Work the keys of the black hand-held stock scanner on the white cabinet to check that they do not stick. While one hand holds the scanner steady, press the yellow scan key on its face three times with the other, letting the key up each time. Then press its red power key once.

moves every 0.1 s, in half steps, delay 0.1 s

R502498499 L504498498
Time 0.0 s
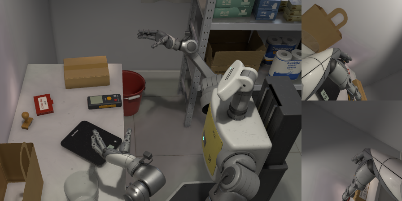C544 R511761628418483446445500583104t509490633i525612635m507613635r489613631e621829600 L481748462484495599599493515104t509510633i525388635m507387635r489387631e534828386

Lt501495501i500497499m500499500
Lt504473505i501484493m500490499r500496499
Lt511435500i503468481m499475495r498487496
Lt517407479i503464474m499462487r495468484
Lt517414466i503474478m498460478r494468482
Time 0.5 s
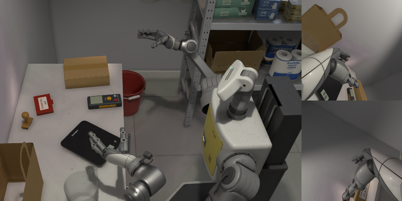C544 R511761628418483446445500583104t509490633i525612635m507613635r489613631e621829600 L481748462484495599599493516074t518451635i527359619m506362631r487372626e534828386

Li501488488m499478485r494472479
Li501495494m499489490r497490492
Lt502492492i499499499
Lt499504498i493522517m499523515r500512510
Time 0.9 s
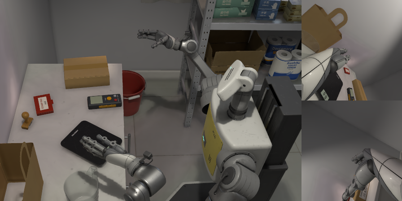C544 R511761628418483446445500583104t509490633i525612635m507613635r489613631e621829600 L481748462484495599599493516038t530398604i528349610m505338614r481347609e534828386

Lt497522497i490559529m499581517r503560521
Lt494543490i492587523m501609480r506600493
Lt494546485i497571508m503583453r507592458
Lt497530483i501545497m502536455r509548443
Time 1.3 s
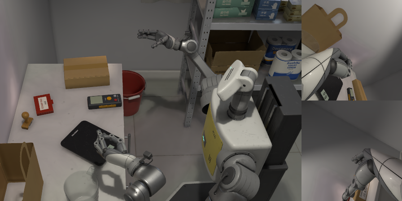C544 R511761628418483446445500583104t509490633i525612635m507613635r489613631e621829600 L481748462484495599599493515000t524438600i517425639m505446604r486446608e534828386

Lm501506482r504511465
Lt500504495i500508498m500502492r500502491
Lt500504498i500505499m500500494r500500496
Le504488473
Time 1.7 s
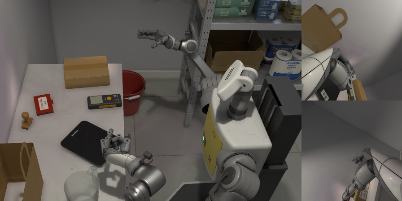C544 R511761628418483446445500583104t509490633i525612635m507613635r489613631e621829600 L481748462484495599599493516000t523450587i518447635m506453582r490457574e534828386

Li500501500e510466429
R503496496 Le514446402
Le515434400
Le516426406
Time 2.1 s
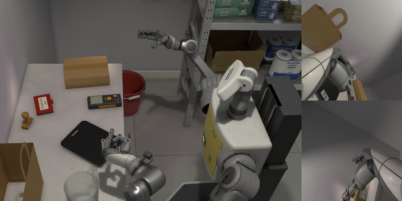C544 R512761628418483446445500583104t509490633i525612635m507613635r489613631e621829600 L481748462484495599599493516000t522453587i519449634m506453580r490457571e536818369

L501498497e515420413
Li500499500e516416419
Le516412428
Le515408438
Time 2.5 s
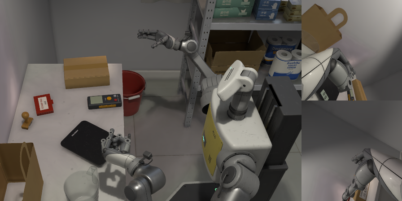C544 R511761628418483446445500583104t509490633i525612635m507613635r489613631e621829600 L480748462484494599599493516000t522453587i519450634m506453580r490457571e540801352

Li500498501e514408445
Li500498501e511424460
hold
hold
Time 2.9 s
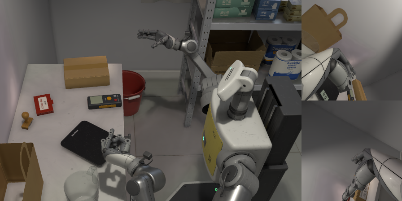C544 R512761628418483446445500583104t509490633i525612635m507613635r489613631e621829600 L480748462484494599599493515000t522453587i519449634m506453580r490457571e542786344

hold
R498498496498498501500
R486494487493492499500
R466488470483480498500
R443480451470468495500
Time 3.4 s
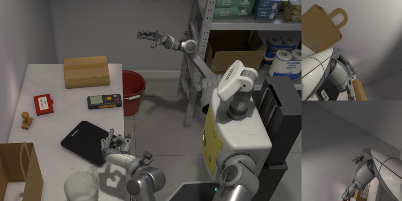C544 R509760626420481443441503581104t509490633i525612635m507613635r489613631e619827603 L480748462484495599599493515000t522453587i519449634m506453580r490457571e542786344

R424478433460458492500e451462557 L502500499
R411476416452448482500e444446570
R405480401446444470500e432434576
R402486391441442456500e424420578
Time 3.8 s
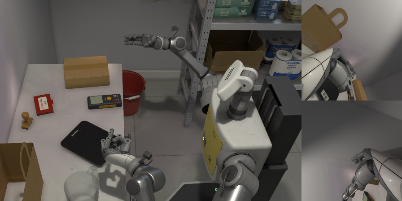C544 R493755610440467427420531552104t509490633i525612635m507613635r489613631e606818616 L480748462484495599599493515000t522453587i519449634m506453580r490457571e542786344

R407496388442446445500e419408574
R415508389445452434500e420398567
R424520398450462427500e424390558
R437530411458472420500
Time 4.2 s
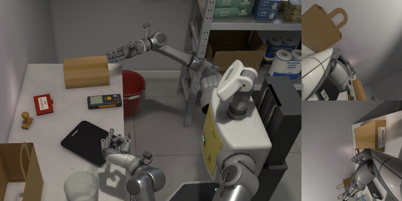C544 R474755587452457424433575499104t509490633i525612635m507613635r489613631e589798630 L480748462484495599599493516000t522453587i519449634m506453580r490457571e542786344

R449536429465482421500
R460538446474490425500
R472536463482498435500
R482530478487502446500
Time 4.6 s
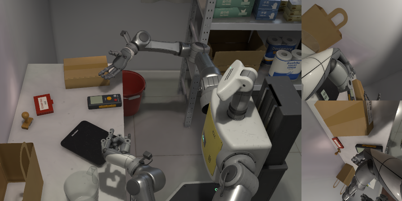C544 R463764574440468427483595472104t509490633i525612635m507613635r489613631e578777636 L480748462484495599599493516000t522453587i519449634m506453580r490457571e542786344

R490520489491504462500
R496512493495502478500
R500504496500502491500
hold
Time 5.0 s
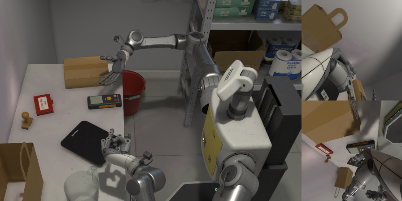C544 R460769572432479430506594466104t509490633i525612635m507613635r489613631e575769636 L480748462484495599599493516000t522453587i519449634m506453580r490457571e542786344

hold
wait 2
R504496498
R505494497
hold
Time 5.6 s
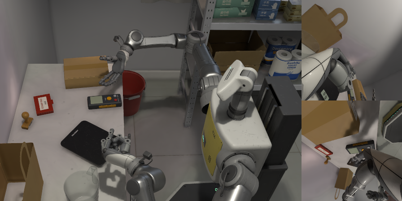C544 R460769572432480430506594467104t509490633i525612635m507613635r489613631e576769637 L480748462484495599599493515000t522453587i519449634m506453580r490457571e542786344

hold
hold
R500502496496500488500 L503496505491500505500
R498504492492500477500 L504492512482500509500
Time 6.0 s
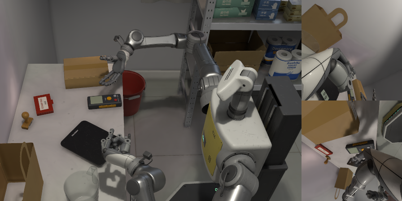C544 R460769571431481430508594466104t509490633i525612635m507613635r489613631e575768637 L480748462484497599599495516000t522453587i519449634m506453580r490457571e541785344

R494506489490500469500 L504488520474498511500
R493508488490502464500 L503488528473498512500
R493508486489504463500 L504488534469500514500
R493510486489506463500 L503488537469500514500
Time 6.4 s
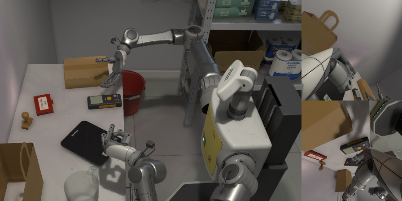C544 R458771569427494432531586459104t509490633i525612635m507613635r489613631e570759636 L481747468483515597598507516000t522453587i519449634m506453580r490457571e534776347

R493510488489508463500 L504488538468498512500
R493508488489510463500 L505490540468498512500
R495506487492510463500 L507492544469500514500
R495506487492512463500 L506494546469500514500e450446542
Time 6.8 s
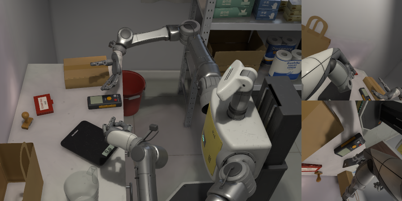C544 R456774567423510437549571450104t509490633i525612635m507613635r489613631e564752635 L481746477480535592597520514000t522453587i519449634m506453580r490457571e523764354

R493508488492514463500 L505496549469498514500
R493508488492514463500 L507498553471498513500
R495508487493514465500 L508500554471500513500
R494508485493516465500 L508502554469500514500
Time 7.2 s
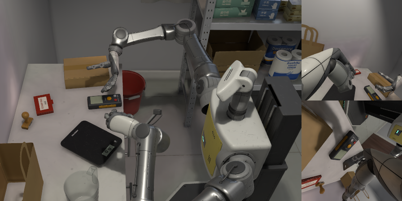C544 R454777565422527444561553441104t509490633i525612635m507613635r489613631e558752633 L482746488475552582594532508000t522453587i519449634m506453580r490457571e513753366

R493506486493516465500 L507504557469498514500
R493506488495518464500 L509506561469498514500
R493508488496518466500 L509510565468498512500
R493506488496520466500 L509512565469498514500
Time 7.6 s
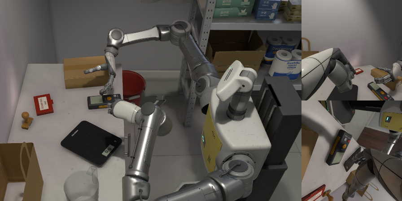C544 R452780562424545453563534431104t509490633i525612635m507613635r489613631e552753632 L482749501468566568591542501000t522453587i519449634m506453580r490457571e504742383

R493506488496520466500 L509516570471500513500
R493506488497520468500 L510518571471500513500
R493506488498520467500 L510524576469498514500
R493504488498520467500 L511528580469498514500
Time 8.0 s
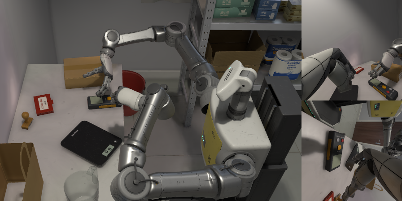C544 R450783561431562462559517421104t509490633i525612635m507613635r489613631e546753630 L483754516461576551586550491000t522453587i519449634m506453580r490457571e498732405

R493506488498522467500 L510534583471500513500
R493506488498522467500 L511540585473500512500
R493506490499522469500 L508544584474498511500
R493506490499522469500 L507546582477500512500
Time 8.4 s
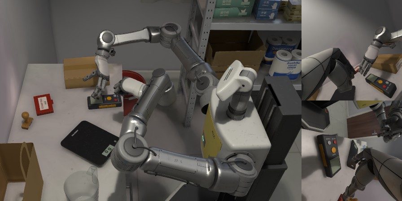C544 R448785559443577472547503412104t509490633i525612635m507613635r489613631e539753627 L484763533454582534581554480000t522453587i519449634m506453580r490457571e498727430

R494508489499522469500 L505552579481500510500e519482605
R493508490499522469500 L501556576484500508500e522492602
R495506491500520470500 L499558566488500507500e518512586
R495506494499520473500 L494558553488500504500e511532569
